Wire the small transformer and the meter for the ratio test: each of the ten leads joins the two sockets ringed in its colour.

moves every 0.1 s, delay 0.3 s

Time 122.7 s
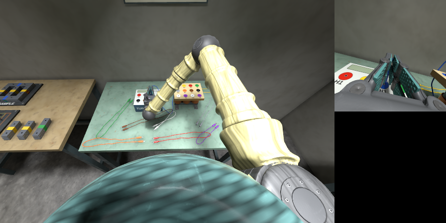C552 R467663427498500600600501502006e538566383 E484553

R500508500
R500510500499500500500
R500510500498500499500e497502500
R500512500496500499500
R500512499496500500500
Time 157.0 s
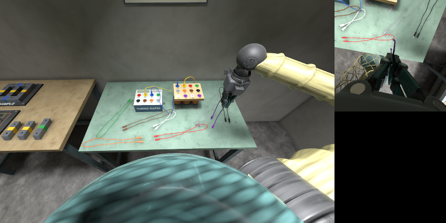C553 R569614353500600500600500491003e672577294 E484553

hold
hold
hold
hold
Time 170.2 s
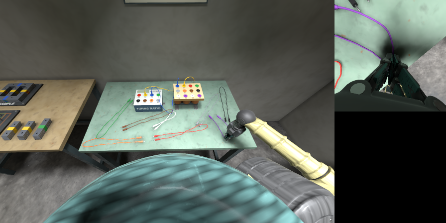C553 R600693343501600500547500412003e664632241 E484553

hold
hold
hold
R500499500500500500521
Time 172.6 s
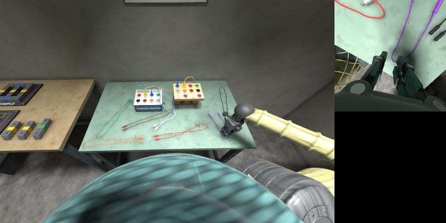C553 R593681346500600500592500538029e674605258 E484553

R467490511501451501505
R465491511500452501500
R464491511501453501503
R463491510501455501500
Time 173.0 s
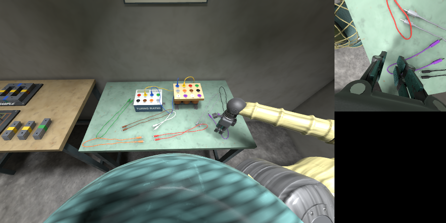C552 R581677351499600500543500590033e675591277 E484553

R462491510501456501500
R459492510501455501500
R457493510501453501505
R457494509501453500500
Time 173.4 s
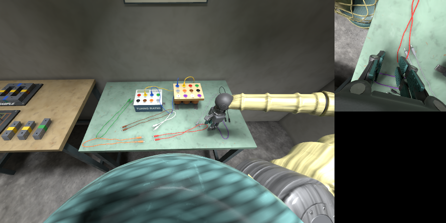C553 R563673356498600500466499594038e664566311 E484553

R457494508501453501503e454472550
R456496505501452501500e455477545
R456497504502452501500e452479542
R458499501502452501500e453482537
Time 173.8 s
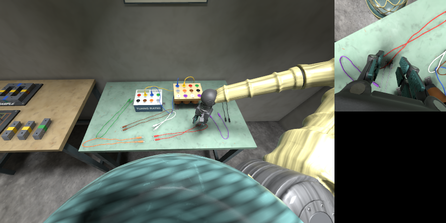C553 R547671359498600500417499556046e650552331 E484553

R459501498501453501500e454486533
R460503494501452501500e452489531
R461505492501452501500e451490529
R462507489501452500500e450493527
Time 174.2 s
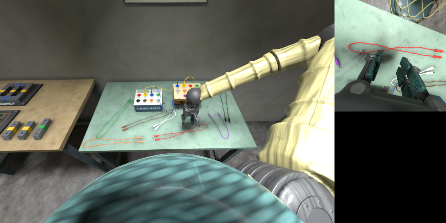C553 R529670361498600500401498487046e629542350 E484553

R463509487502451501500
R464511484502451501500
R465513482501451501500e445498521
R465516480501454500500e444503520
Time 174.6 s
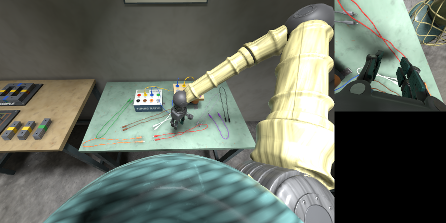C553 R512673357498600499435498424046e607538364 E484553

R467519479501460500500e446507518
R474518482501474501500
R484517488500490501500
R492514494
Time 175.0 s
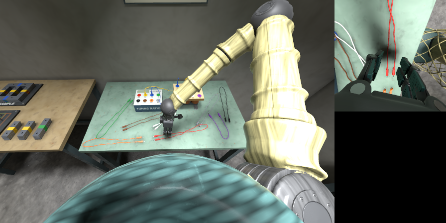C553 R496680349498600500501500400046e583537374 E484553

R497511498
R499506500
R500502499
hold
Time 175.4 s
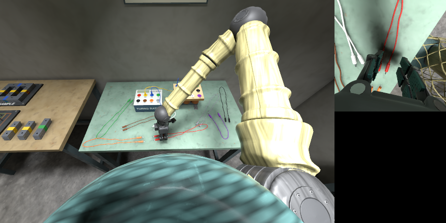C553 R490687344498600499517500401046e569543378 E484553

hold
R501506500501500500470
R501513500e500513503
R501516499e499517503
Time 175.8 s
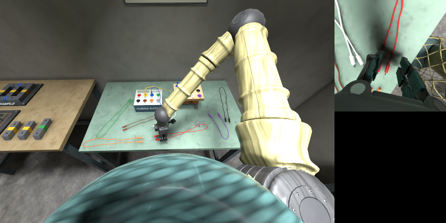C552 R490688344497600499517500401046e568544379 E484553

R501515499
R500513500
R500511500
R500509500
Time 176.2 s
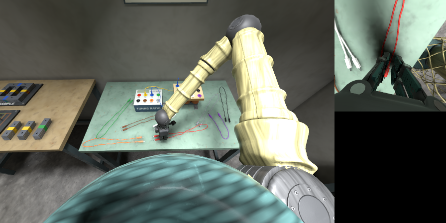C553 R490693344497600500517500401016e568548380 E484553

R500507500
hold
R500503500500500500484
hold
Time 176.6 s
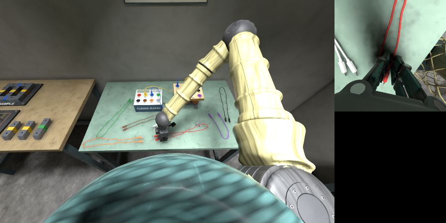C553 R490697344498600500517500401016e566552381 E484553

hold
hold
hold
hold
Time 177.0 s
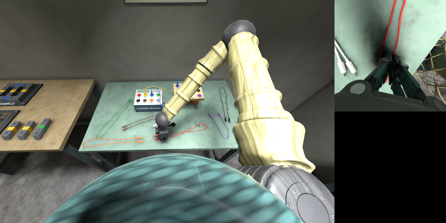C552 R490698344498600500517500401005e566552381 E484553

R500495500
R501485501500502501500e510489497
R502472504500511500500e519483494
R504463507499521500500e528478491
R506461510499534500500e534481489
R507464513498545500500e537487488
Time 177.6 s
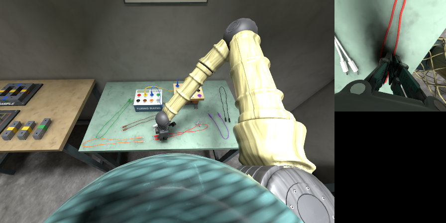C553 R491695344497600500516500401005e568550380 E484553

R509466516498550500500e539490487
R511467519498549500500e538489485
R513468522498548500500e537489483
R515467526499549500500e537489482
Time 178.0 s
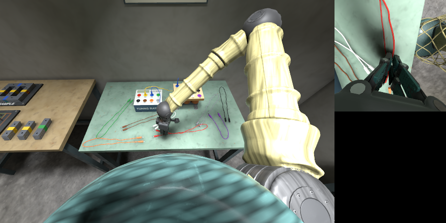C553 R494677350497600500458499409005e587542374 E484553

R517470528501548500500e533489482
R518473529504547501500e531490482
R518475530507545502500e527493483
R519475532509545502500e525492484
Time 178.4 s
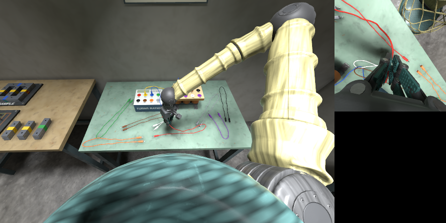C553 R499664358497600500412497453005e599538368 E484553

R520478532510544503500e522494485
R520479532512543505500e521497485
R520480532514542506500e519500487
R520480533515542507500e517502489
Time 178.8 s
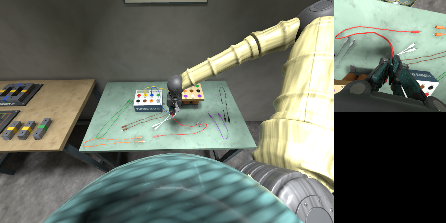C553 R507653372497599511402495521005e612534360 E484553

R520481533516540508500e514504491
R520482533517540509500e512506493
R520483533519539511500e511509495
R521484534521538512500e510511497
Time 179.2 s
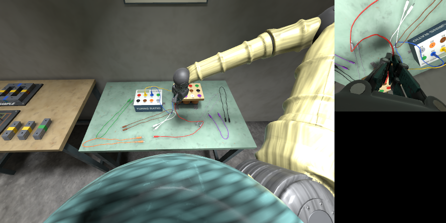C553 R516644386502595531435478573005e621534354 E484553

R521485534523536514500
R520487533525534517500
R518488532528531519500
R517490530530527522500
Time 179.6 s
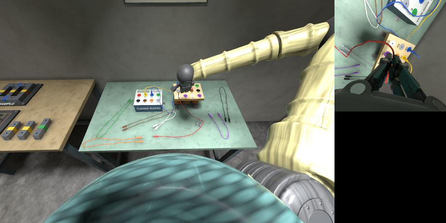C553 R526636401512585552490449586005e627537351 E484553

R516493529532522525500e516533496
R515496526533517528500
R513499524533511532500
R510502521532506535500
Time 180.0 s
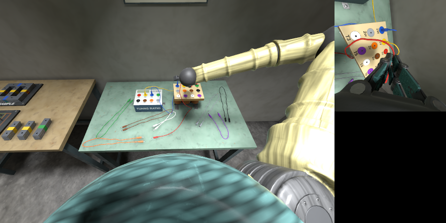C553 R536630417520561577550426545005e633549349 E484553

R507505517529500536500
R506508514526496536500
R505512512521494536500
R503517510515494534500
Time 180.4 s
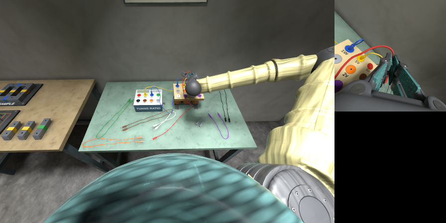C553 R541630426514532594583444507005e639561346 E484553

R501525507508496521500
R500529505502498507500
R499525502
R499516501
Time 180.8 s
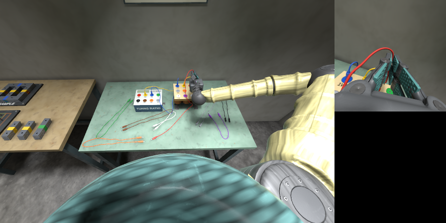C553 R543634432499504600600494501005e644575341 E484553

R499508502
R499502506
R499499508
R498498508
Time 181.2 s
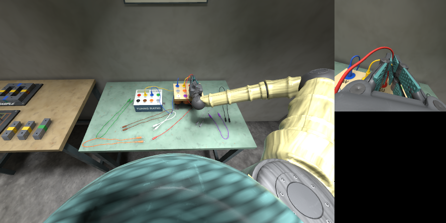C553 R544645434498502600600500502005e642579344 E484553

R499496505
R500494502
hold
hold
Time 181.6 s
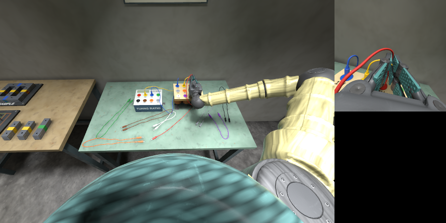C553 R544645437497502600600500503005e641579345 E484553

R499500500
hold
hold
hold
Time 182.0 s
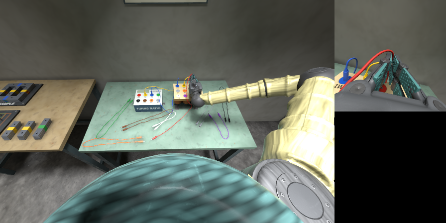C553 R544643437498503600600500502005e641578345 E484553

hold
hold
hold
hold
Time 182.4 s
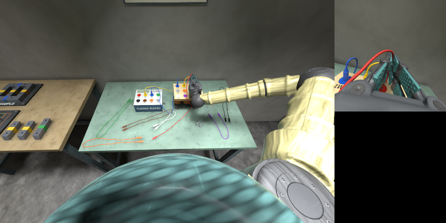C553 R544644437498502600600500502005e641578345 E484553

hold
R499503499
R498507499500501500500
R498507499
R499504500
R500503500
R500504499
R499503499
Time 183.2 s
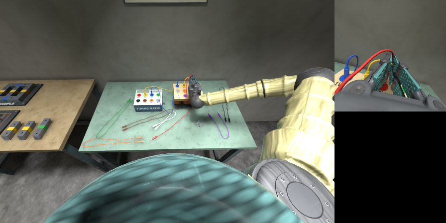C553 R543646437498502600600500502005e640579346 E484553

hold
hold
hold
hold
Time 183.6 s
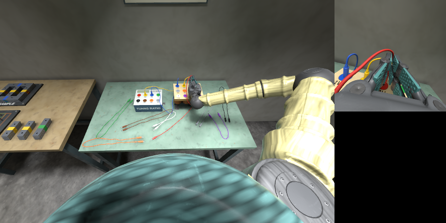C552 R543647437498502600600500502005e639580346 E484553

hold
hold
hold
hold
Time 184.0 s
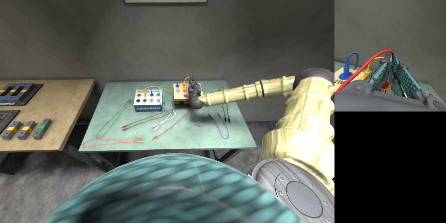C553 R543648437498502600600500502005e639580346 E484553

R499503499
R499507499
R499509500499500500500
R500510500498500500500
R500510500497500500500
R500510500496500500500
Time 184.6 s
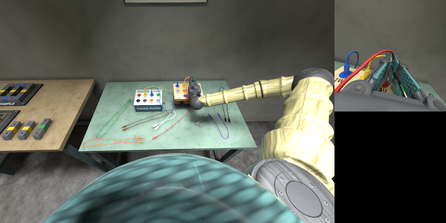C552 R543649437498502600600500502005e639580347 E484553

R500509500
hold
hold
R500504499499500500500
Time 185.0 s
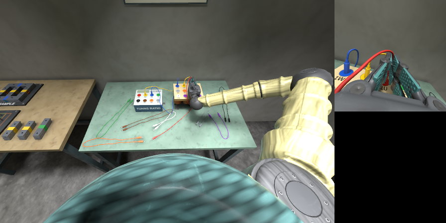C552 R543650438499503600600500501005e638581348 E484553

R500499499501500500500
hold
R500498500
hold
hold
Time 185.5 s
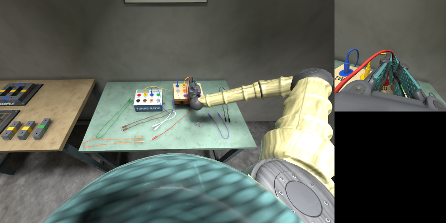C553 R543650437499503600600500501005e638581347 E484553

R499498500501500500512
hold
hold
hold
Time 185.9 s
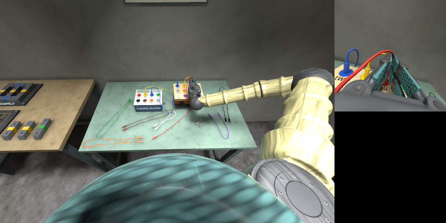C553 R543650437499502600600500501012e638581347 E484553

R500500495
R500499487
R500497474
R500493461
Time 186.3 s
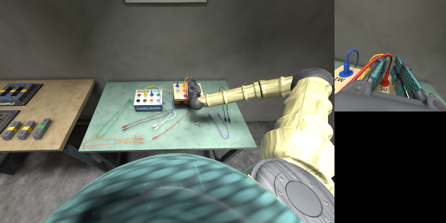C553 R543650437499502600600500501018e638581347 E484553

R496486457499498500500
R488476463496496500500
R477472471489491500504e519487480
R465474475478482502500
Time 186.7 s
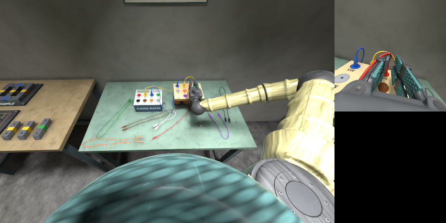C553 R543648424498503600600500502018e642581343 E484553

R461482476472479503507
R462491476472482503500
R464500476472487502505
R464509474470492500500
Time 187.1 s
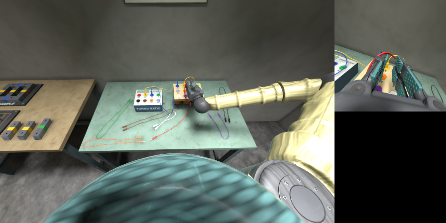C552 R530637411477531592597506523028e651572333 E484553

R465517469469498498505
R465526465469507496500
R466534462468515495505
R468539461469522494500
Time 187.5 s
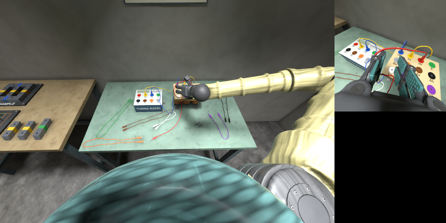C553 R517639401466562571594518529036e649565335 E484553

R471540462471528494500
R473540461473533494500
R474538460474537494500
R474538458475540495500
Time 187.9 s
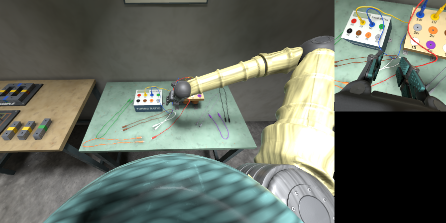C553 R502656382488592538598518489043e620556361 E484553

R473536459477540496503
R474535458481537497500
R477534460487531498500
R483529471494519499500e482531506
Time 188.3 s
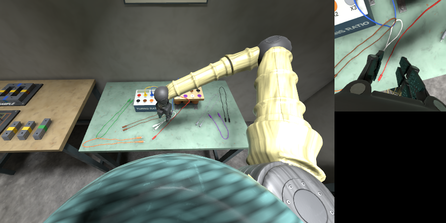C553 R490672365507600503576497435046e596566374 E484553

R490524483498507500500
R496518493
R499513498
hold
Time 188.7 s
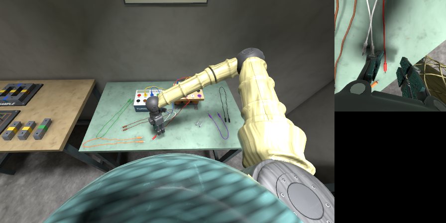C553 R483685352507599489552486416046e586579378 E484553

R500502500500500500500
R500500500
hold
R499500500500499500470
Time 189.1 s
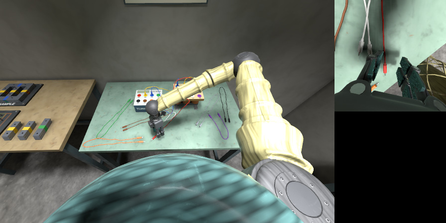C553 R482689351507599489552486416046e585581378 E484553

R498501501502496502500
R498503502504492503500
R498503502504489503500
R498504502504489504500
R498505503504489504500
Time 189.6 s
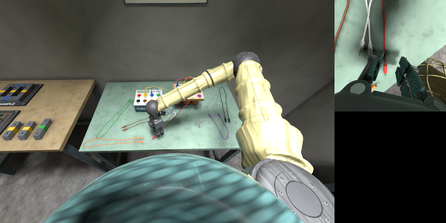C553 R482689352506599490555488417033e585581378 E484553

R498506502504490503500
R498509501503493502500
R499513501502496502500
R500513501501498501500
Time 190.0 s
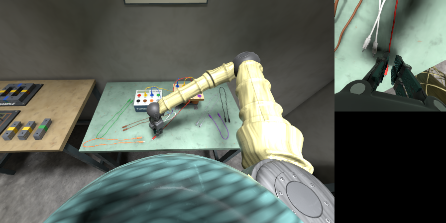C553 R481691353502600497570497428016e585580378 E484553

R500512500
R499509500
R499507500
hold
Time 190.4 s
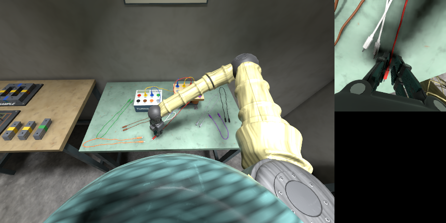C553 R481696353500600500574500432016e585583378 E484553

R500503499
R500503499500500500484
hold
hold
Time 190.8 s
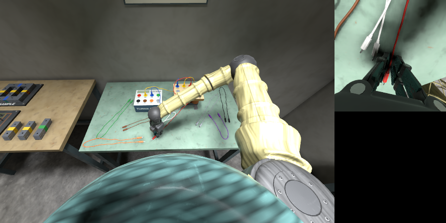C552 R481698354500600500574500432016e584584378 E484553

hold
hold
hold
R500495500
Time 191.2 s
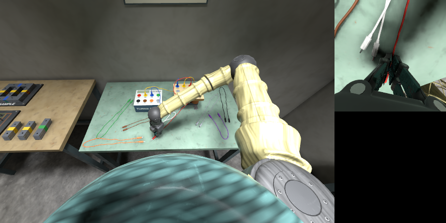C552 R481698353500600500574500432006e584584378 E484553

R499487502
R494475510503498500500
R489466520508494501500e498477502
R483460531516486501500e491472503
R478458540523478501500
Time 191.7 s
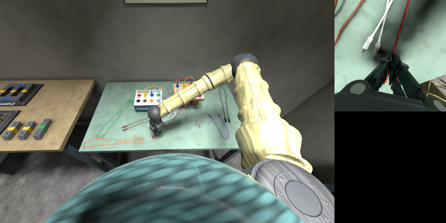C553 R480693355500600502574502433006e584580378 E484553

R476456544527474502500
R476457544529473502500
R476457545530475501500
R476457546530478501500
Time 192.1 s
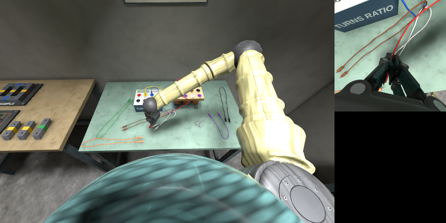C553 R471674371493595531590520461006e580565379 E484553

R476458546531483500500
R475459547533488499500
R475462548536494497500
R474468549537499495500
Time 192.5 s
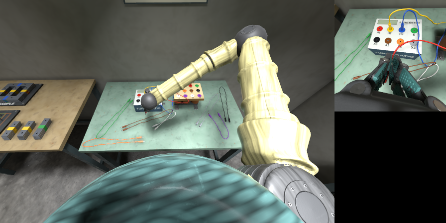C553 R461656392476573564596528503006e576554379 E484553

R474481547537506492500
R474495543536512490500
R475513536531514492500
R477527530523513494500
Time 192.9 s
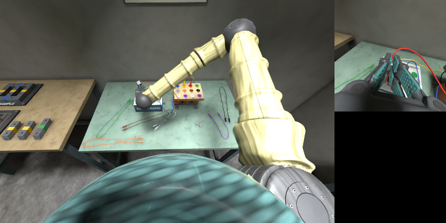C552 R452643411477539589597517518006e565551381 E484553

R485533519513508497500
R492533509e475530498
R498526502e487517499
R500518499
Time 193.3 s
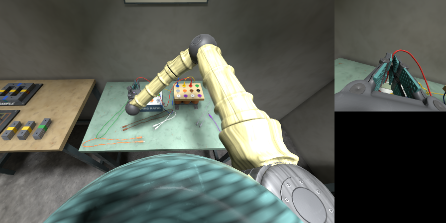C553 R442649426497502600600501503006e535565383 E484553

R499510499
hold
hold
hold
